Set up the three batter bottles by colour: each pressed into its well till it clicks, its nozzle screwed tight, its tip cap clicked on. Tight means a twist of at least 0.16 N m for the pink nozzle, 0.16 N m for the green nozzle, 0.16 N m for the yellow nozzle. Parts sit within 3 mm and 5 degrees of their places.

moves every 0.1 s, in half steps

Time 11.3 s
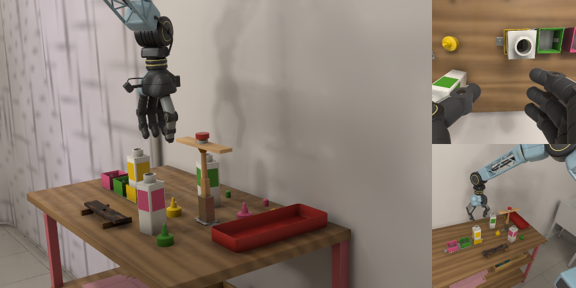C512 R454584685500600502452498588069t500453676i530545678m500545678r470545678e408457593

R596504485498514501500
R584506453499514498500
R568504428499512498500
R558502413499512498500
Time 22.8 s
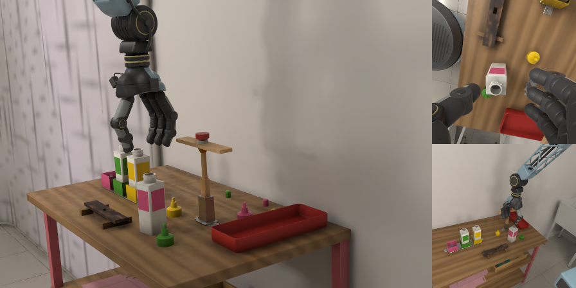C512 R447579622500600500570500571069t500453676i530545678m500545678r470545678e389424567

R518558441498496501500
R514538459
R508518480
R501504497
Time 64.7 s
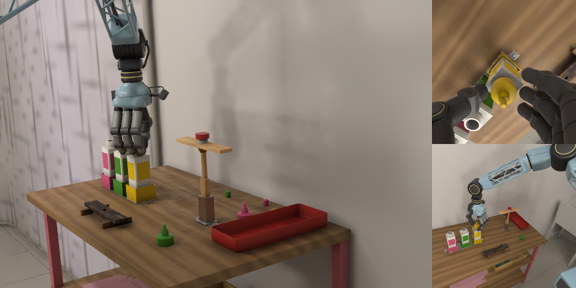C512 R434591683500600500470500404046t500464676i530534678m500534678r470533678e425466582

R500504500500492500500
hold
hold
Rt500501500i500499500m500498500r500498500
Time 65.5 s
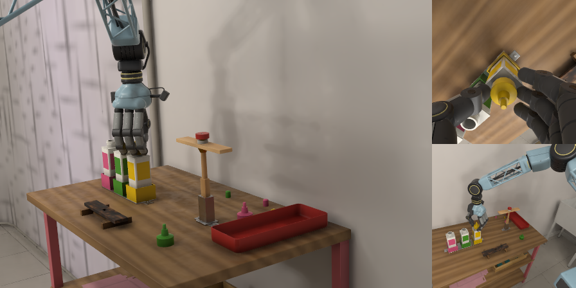C512 R434592683500600500474500403036t500469676i530527678m500528679r470526678e426466582

Rt500501500i500501500m500498499r500500499
hold
hold
Rt500501498
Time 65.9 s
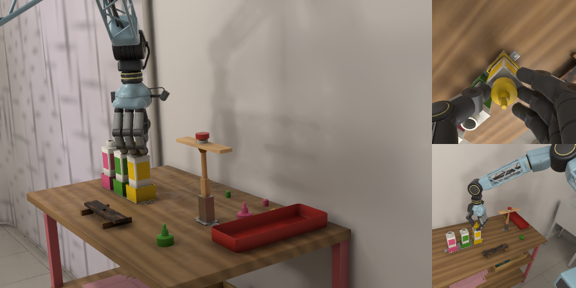C512 R434592683500600500474500403036t500469676i530527678m500529679r470526677e426466582

Rt500505498i500497499m500494499r500498500
hold
hold
R500500500500510500500
R500500500500526500500
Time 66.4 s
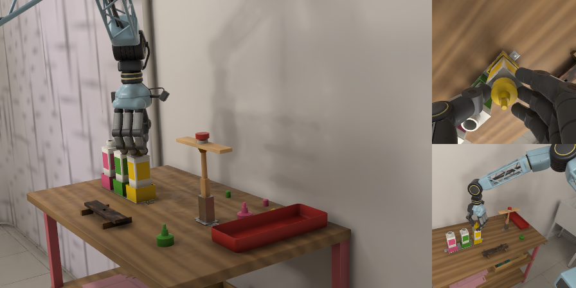C512 R434592683500600500469500405035t500470676i530524677m500528679r470523677e425466582

R500498500500552500500
R499500498500578500500
R500500500502592499500
R500500500502594499500
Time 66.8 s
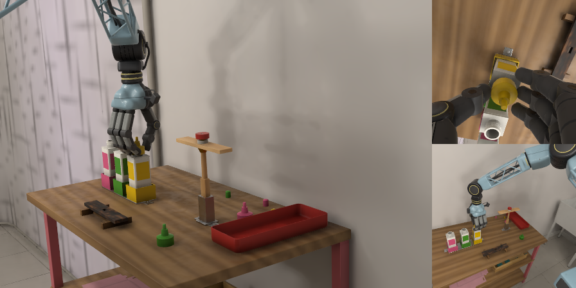C512 R434592683500600500423500436035t500470676i530524677m500528679r470523677e421462584

R500498500500594500500
R500500500500596500500
R500498500500596500500
R500498500500596500500
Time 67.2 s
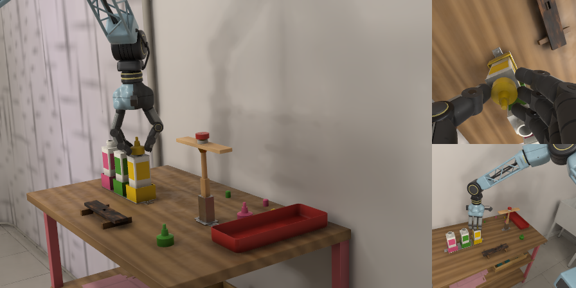C512 R434592683499600500400499500035t500470676i530524677m500528679r470523677e414458589

R500500500500598500500
R500500500501600497500
R500498500501600497500
R499498498500600500500
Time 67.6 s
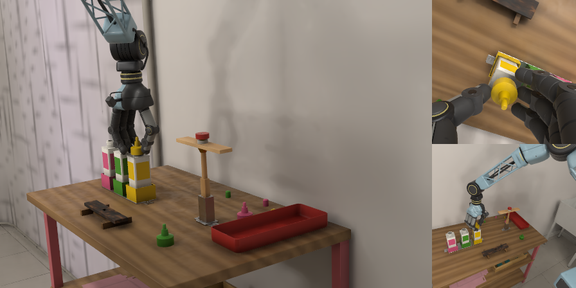C512 R434592683500600500425500567035t500470676i530524677m500528679r470523677e405455593

R500498500500598500500
R500500500500598500500
R500500500500600500500
R500500500500600500500
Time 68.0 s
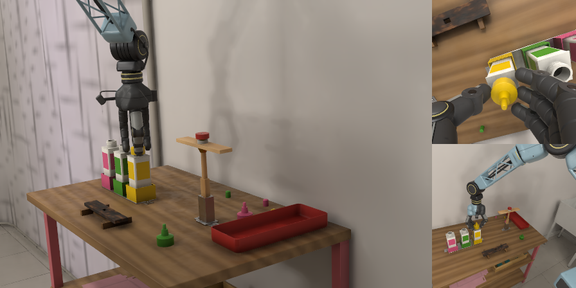C512 R434592683500600500488500599035t500470676i530524677m500528679r470523677e398453598

R500498500500600500500
R499498498499600498500
R502498499501598497500
R500500500502598499500
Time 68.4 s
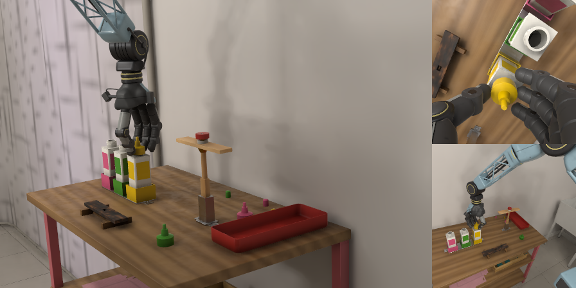C512 R434592683500600500557500582035t500470676i530524677m500528679r470523677e390452603

R500500500500600500500
R499500498500600500500
R498498501500600500500
R500498500500598500500
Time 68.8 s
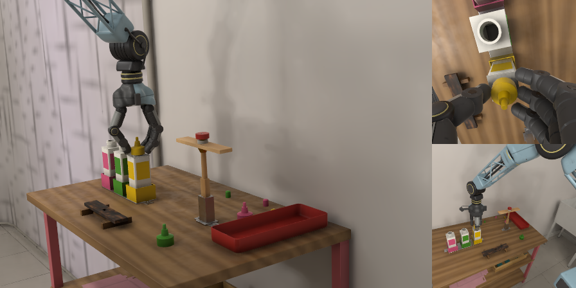C512 R434592683500600500597500523035t500470676i530524677m500528679r470523677e382452607

R502500499500598500500
R499500498499600498500
R499500498499600498500
R499500498502600499500
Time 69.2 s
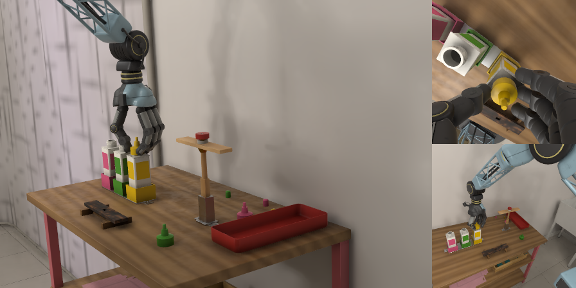C512 R434592683500600500588500453035t500470676i530524677m500528679r470523677e374454612

R502500499502600499500
R500498500500598500500
R498500501500598500500
R500500500500580500500
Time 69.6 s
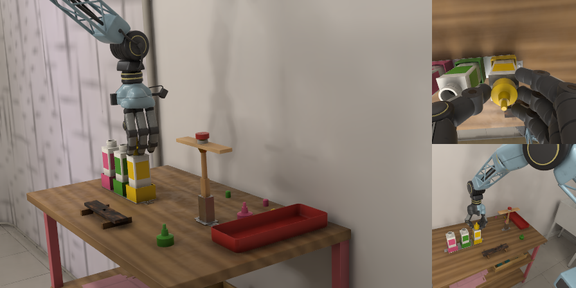C512 R434592683500600500536500407035t500470676i530524677m500528679r470523677e366456616

R499500498500554500500
R499500498500528500500
hold
hold
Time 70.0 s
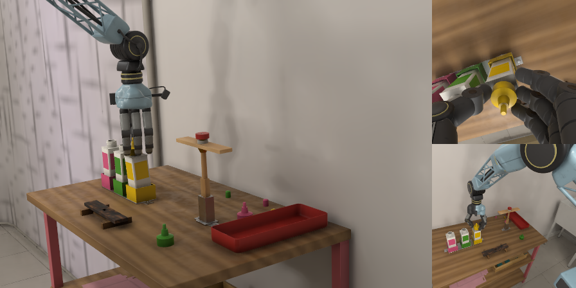C512 R434592683500600500519500402034t500470675i530524677m500528679r470523677e364457618

Rt500503500
Rt500501500m500498499
Rt500499500m500501500
Ri500501500r500501500
Rt500499500m500501500
Rt500499500i500502500m500501500r500502500
Rt500498500i500503500m500502500r500503500
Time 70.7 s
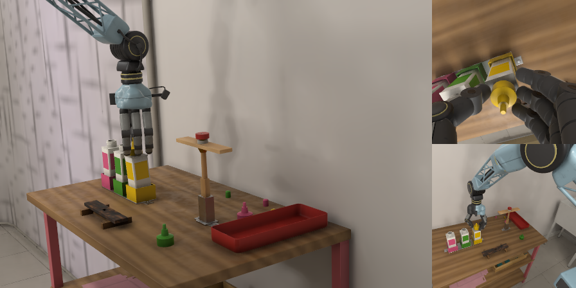C512 R434592683500600500519500402038t500468676i530525677m500529679r470525677e364457618

Rt500494500i500507500m500506500r500507500
R502498499t500495500m500505500r500508501
Rt500497500i500505501
Rt500500499m500500499
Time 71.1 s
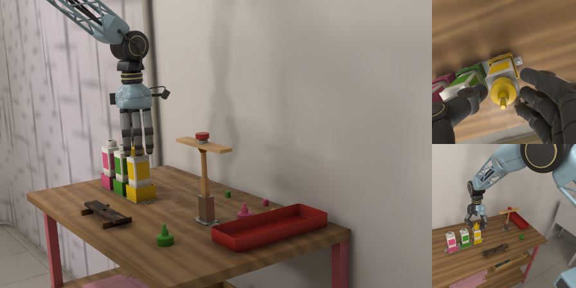C512 R434592683500600500519500402047t500464676i530532678m500534679r470532678e364457618

R500496500500492500500t500501500i500502500
R500492500500478500500i500501500
R500492500500450500500
R499496498500422500500r500501500e522488486
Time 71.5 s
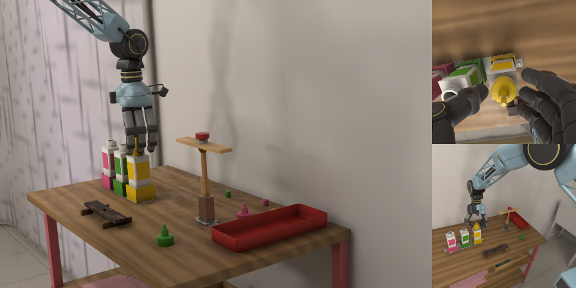C512 R434591683500600500543500410045t500464676i530533678m500533678r470533678e365456616

R501500497500406500500
R500500500500402500500
R502498499500404500500
R502498499500404500500i500499500r500499500
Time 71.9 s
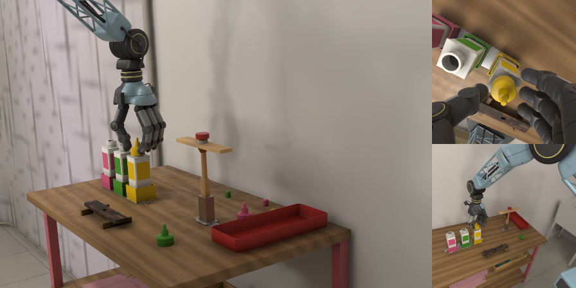C512 R434591683500600500591500460045t500464676i530533678m500533678r470533678e372453612

R500506500500430500500t500501500m500499500
R500516500
R499520498500494500500
R499518498
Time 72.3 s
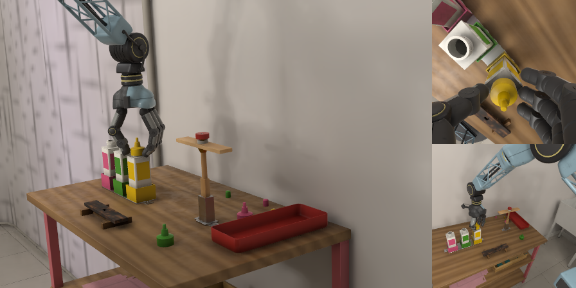C512 R434594683500600500598500482044t500465676i530532678m500533678r470533678e376454611

R499514498
R497516499
R497520499
R496522497
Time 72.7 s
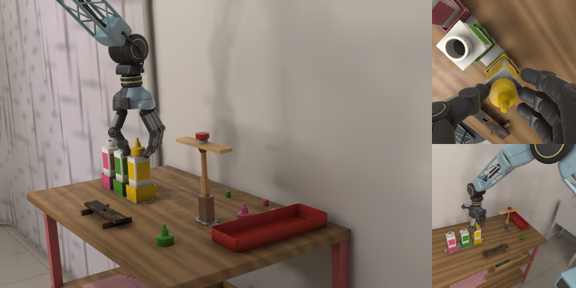C512 R434594683501600501598499482043t500465676i530532678m500532677r470533678e376454612

R496524497m500501502
hold
hold
R499518498m500501503
R499514498t500500501
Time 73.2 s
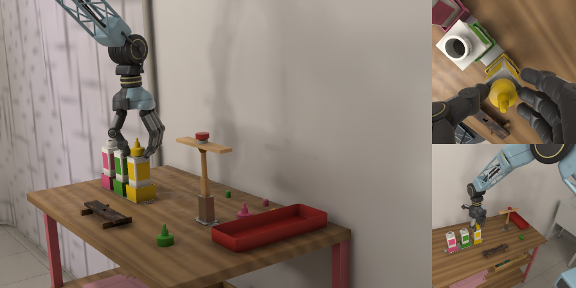C512 R434595683502600500598499482043t500465676i530532678m500532677r470533678e376454612

R499510498
R497508499m500502503
R498504501
R498500501t500499500i500501500m500504503r500501500
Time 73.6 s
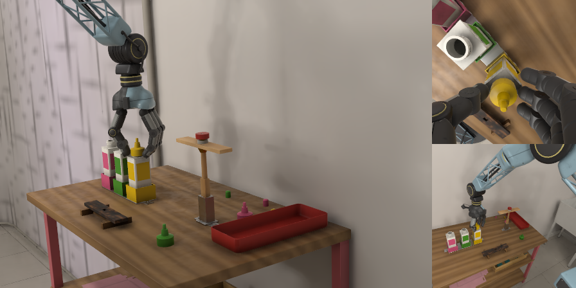C512 R434594683501600500598499482043t500465676i530532678m500532679r470533678e375454612

R498494501m500504502
R498490501
R499490498m500502500
Rm500499498
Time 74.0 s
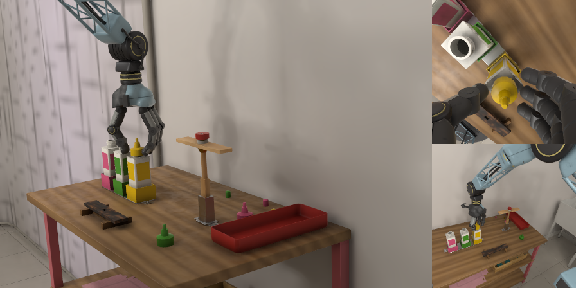C512 R433592683500600500598500481047t500464676i530533678m500535680r470533678e375453611

hold
hold
Rt500503499i500498500m500496499r500498499
R500500500t500506500i500495500m500493500r500494500
Rt500510500i500492500m500490500r500491500
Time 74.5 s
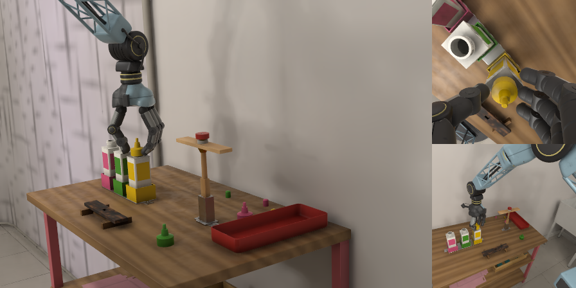C512 R433592683500600500598500481039t500467676i530530678m500530678r470530678e376453611

Rt500511500i500490500m500489500r500489500
Rt500505500i500493500m500498499r500493500
Rt500502499i500502500m500497499r500502500
Rt500502498m500497498
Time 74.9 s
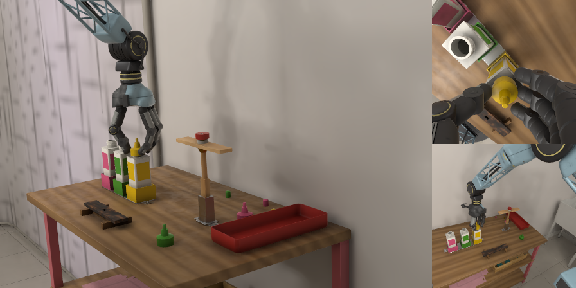C512 R433592683500600500598500481036t500470677i530525678m500530679r470524678e376453611

hold
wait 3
Rt500505498i500498499m500495499r500498499
R498500501t500510497i500496498m500493498r500496498
Rt500512497i500495499m500491498r500495499
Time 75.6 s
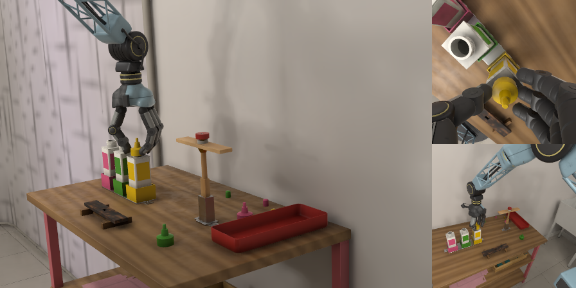C512 R433593683500600500598500481035t500471675i530525677m500530678r470525677e376453611

R498498501500502500500t500511497r500496499
R500498500500508500500i500497500m500489498
R500498500498514501500t500510497m500488497r500498499
R500500500498518501500i500498500r500498500
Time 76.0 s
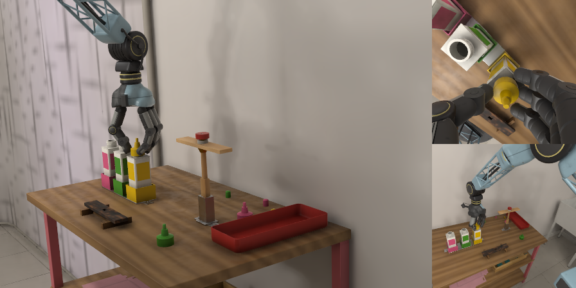C512 R433593683500600499597500474034t500473675i530522677m500531679r470522676e375453611

R500500500500520500500t500510497m500487497
R502498499500520500500
R502500499500518500500
R500500500500518500500
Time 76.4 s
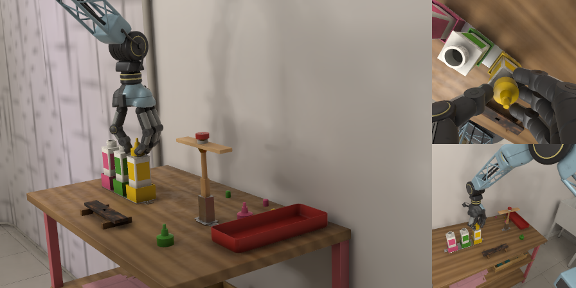C512 R433593683500600499592500462034t500473675i530521677m500531679r470520677e373454612

R500498500502518499500
R500500500500514500500
R502500499500510500500
R502500499500508500500
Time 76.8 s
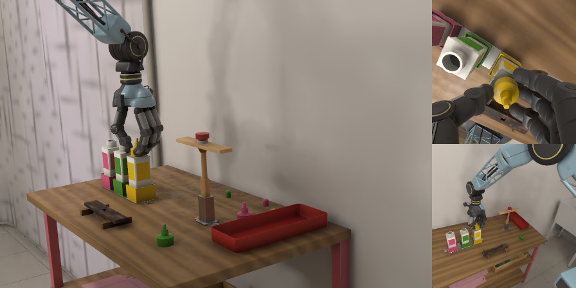C512 R433593683500600500589500454034t500473675i530521677m500531679r470520677e372454613

R502498499500508500500
R502500499500508500500
R502500499500508500500
R502500499500506500500
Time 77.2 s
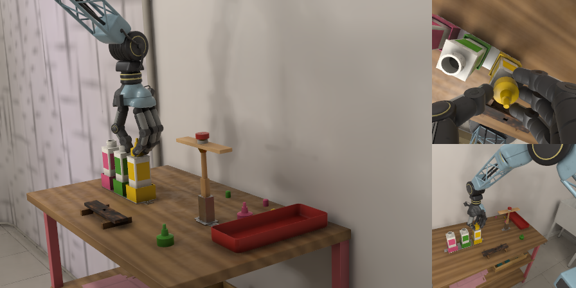C512 R433593683500600500586500450034t500473675i530521677m500531679r470520677e372454613

R502500499500506500500
R500500500500498500500
hold
hold
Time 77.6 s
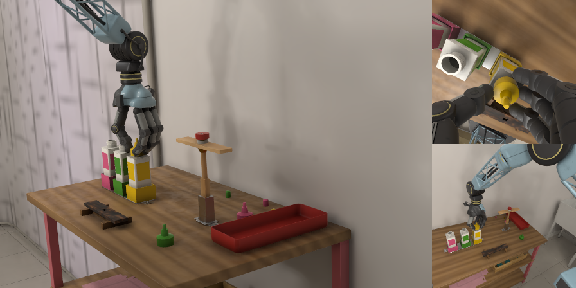C512 R433593683500600500587500451034t500473675i530521677m500531679r470520677e372454613

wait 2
R504500498t500505499m500493499
R505500497t500501500m500499500
R505500497t500499500i500501500m500501500r500501500
R505500497
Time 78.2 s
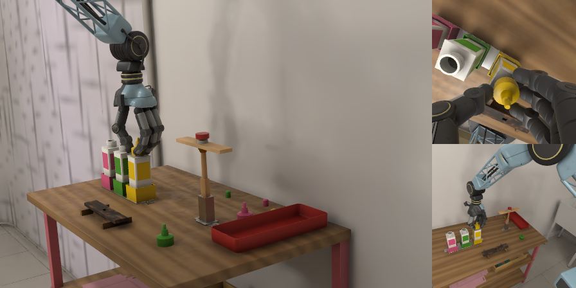C512 R434593683500600500587500450036t500473675i530521677m500532679r470520677e373454613

Rt500499500i500502500m500501500r500502500
R501498497t500501500i500501500m500499500r500501500
R499490498t500497500i500503500m500502500r500503500
R500482500t500492500i500509501m500505499r500509501
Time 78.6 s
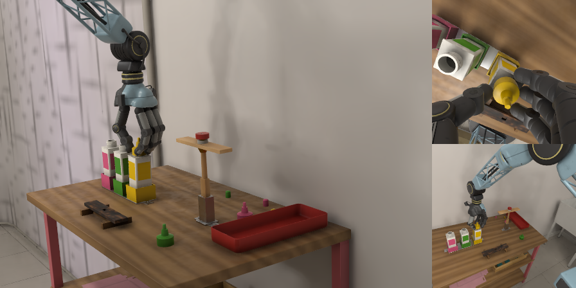C512 R434592683500600500587500450038t500471675i530523677m500533679r470522677e373454613

R500484500t500487500i500513501m500508499r500513501
Rt500491500m500505499r500512501
Rt500496500m500501499
Ri500503500m500498499
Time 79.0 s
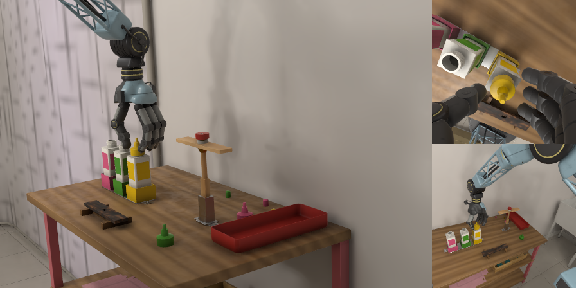C512 R434590683500600500587500450054t500461676i530535678m500539678r470535678e372453612

Rm500498500
hold
hold
R499504498500488500500t500503500i500498500m500498500r500498500
R499508498502472499500i500499500r500499500
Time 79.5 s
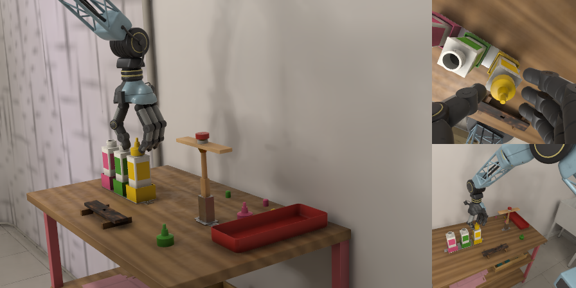C512 R434591683500600500590500455051t500462676i530535678m500536678r470535678e372453612

R500506500502458499500t500514497i500493499m500493499r500493499
R500504500500454500500t500502500i500498500m500497500r500498500
R500508500500468500500t500503500i500498500m500498500r500498500
R499516498t500496502i500501501r500501501
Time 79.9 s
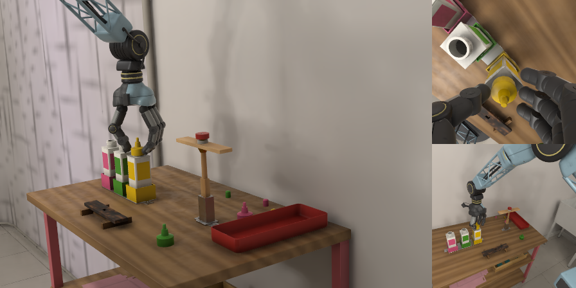C512 R434592683500600500598500480042t500468675i530532678m500533678r470532678e376453611

R499518498500498500500t500497501
R499516498
R500514500t500499500
R497518499
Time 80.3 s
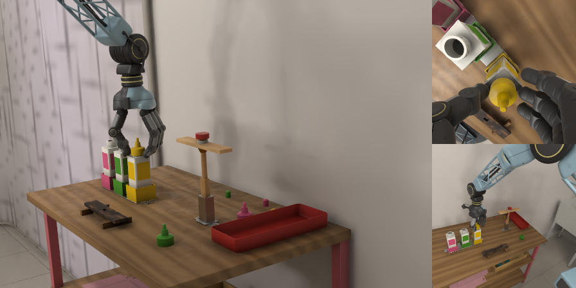C512 R434594683501600500598499480043t500465676i530533678m500532677r470533678e376454611

R497522499m500500501
R496524497m500500502
hold
hold
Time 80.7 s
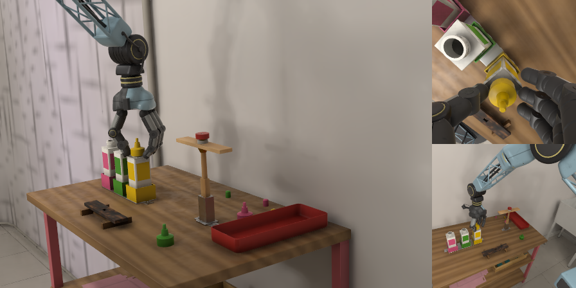C512 R434595682501600501598499480043t500465676i530533678m500532676r470533678e376454612

R497518499m500501503
R497514499
R497512499m500501503
R497508499
R498504501m500502503
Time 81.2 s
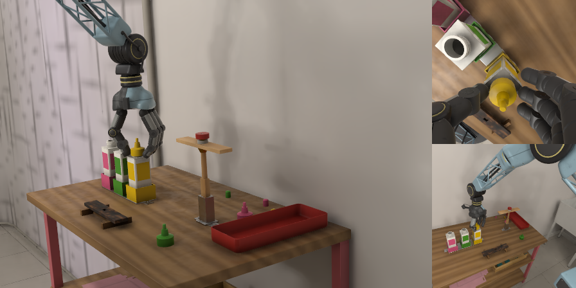C512 R434594682502600500598498480043t500465676i530533678m500532678r470533678e376454611

R500500500t500498501i500502500m500504503r500502500
R500488500t500496500i500504500m500507502r500504500
R500478500m500508501
R500478500m500504499
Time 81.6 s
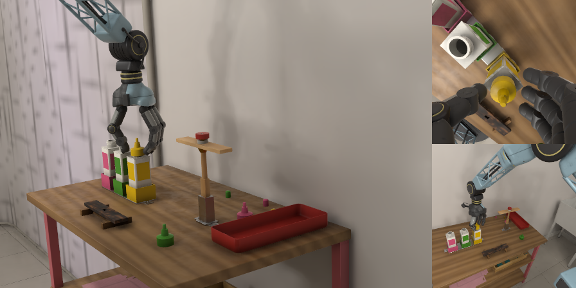C512 R434591683501600500598499480053t500462676i530536678m500538680r470536678e376453610

Rm500500498
Rm500498498
hold
R499496498
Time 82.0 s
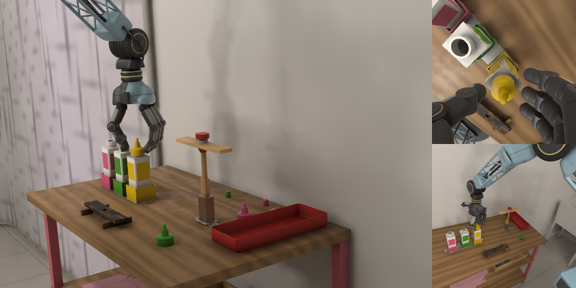C512 R434591683500600500598500480052t500461676i530537678m500536678r470537678e376452610

R500484500
R500472500
R500470500
R501480497
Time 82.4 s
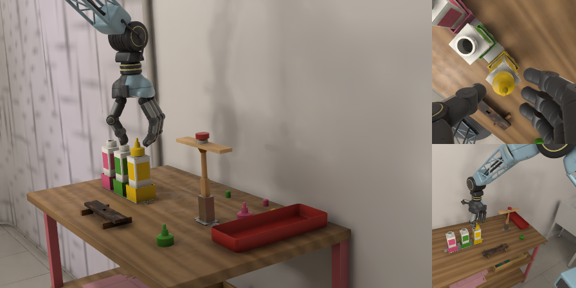C512 R434586683500600500598500480052t500461676i530537678m500536678r470537678e375450609

hold
R500498500
hold
R500500500
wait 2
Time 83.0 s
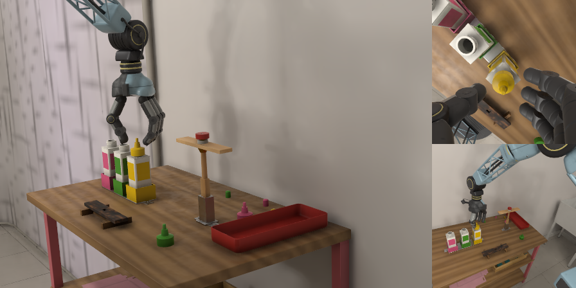C512 R434585683500600500598500480052t500461676i530537678m500536678r470537678e375449608

Rt500497501i500505501m500503501r500504501
Rt500484505i500520502m500516504r500520502
Rt500465505i500551500m500535504r500551500
Rt500453500i500568488m500546500r500568488
Ri500558482m500538496r500559482
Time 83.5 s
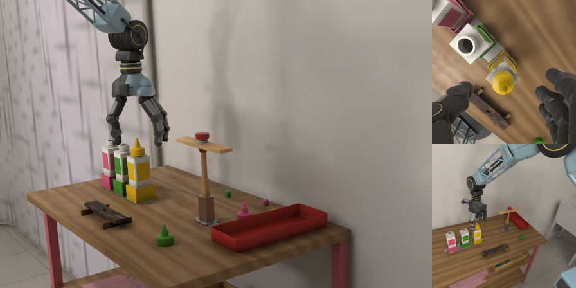C512 R434585683500600500598500480112t500433682i530583680m500568683r470583680e375449608

Ri500534483m500522495r500540479
Rt500487496i500516489r500519487
Rt500493497i500511492r500511491
Ri500508494
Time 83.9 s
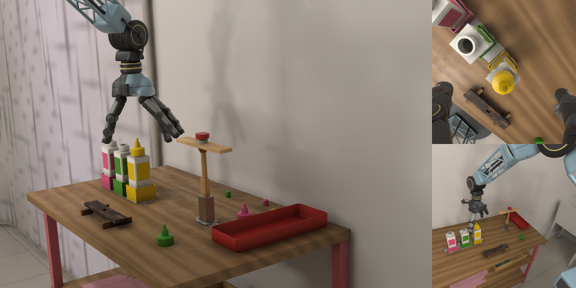C512 R434585683500600500598500480152t500409677i530619662m500590678r470622660e375449608

Rt500498499i500504497r500501499
Ri500493506r500492507
Ri500480514r500479515
Ri500472517r500471518
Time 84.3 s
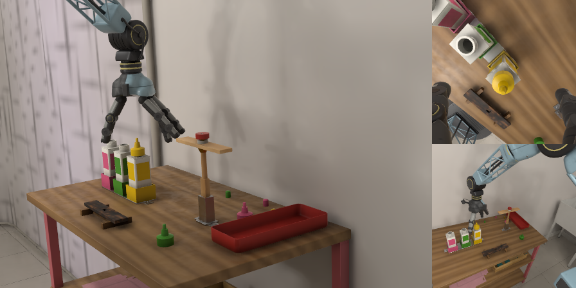C512 R434585683500600500598500480152t500407676i530616664m500590678r470616664e375449608

Ri500475514r500475514
Rr500485507
Ri500493503r500493503
hold
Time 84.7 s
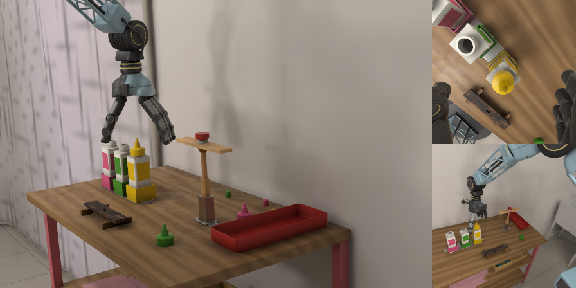C512 R434585683500600500598500480152t500407676i530591678m500590678r470591678e375449608

hold
R500502487500498500500t500504500i500496500m500496500r500496500
R497506472500496500500t500507500i500493500m500493500r500493500
R495510457500494500500t500510500i500491500m500490500r500490500
R495512448500492500500t500510500i500490500m500490500r500490500
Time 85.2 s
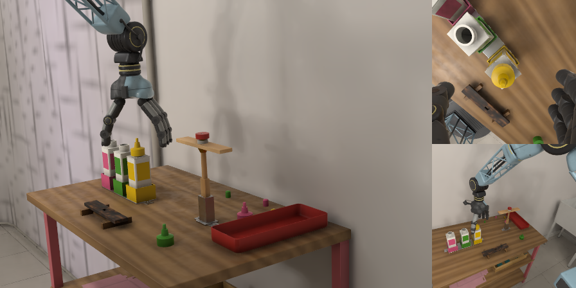C512 R433587678500600500598500483145t500414676i530583679m500583678r470583678e375447606

R494514442500490500500t500509500i500490500m500490500r500490500
R494514438500488500500t500508500i500490500m500490500r500490500
R494514438500486500500t500507499i500490499m500489499r500489499
R493516436498484501500t500506499i500490499m500489499r500489499
